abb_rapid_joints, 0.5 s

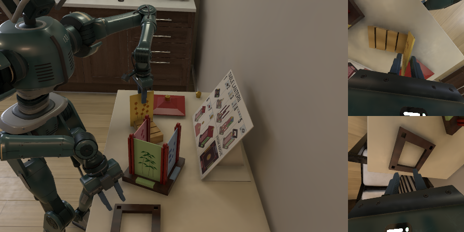R joints 87 51 -99 97 -109 62 -102, 554 -245 126, 38 6 -93, 39 89 22, 36. L joints 106 66 -114 132 -91 80 -59, 325 254 149, -3 2 -100, -83 55 4, 24. Torso joints 414. Base. Camera 981 -742 895, -37 73 -57, 88 48 5
T_ROB_R: MoveAbsJ [86.9,51.1,-98.5,97.3,-108.6,62.3,-102.3], vmax, fine, tool0;
T_ROB_R: g_MoveTo 36.0;
T_ROB_L: MoveAbsJ [105.5,66.4,-114.5,132.1,-91.1,80.3,-59.3], vmax, fine, tool0;
T_ROB_L: g_MoveTo 24.3;
Set_torso [414.1];
Set_base [0.0,0.0,0.0];

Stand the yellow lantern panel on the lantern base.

T_ROB_L: MoveAbsJ [105.4,66.4,-114.5,132.1,-91.3,80.2,-59.2], vmax, fine, tool0;
T_ROB_L: g_MoveTo 0.3;
Set_base [-0.1,0.0,0.0];
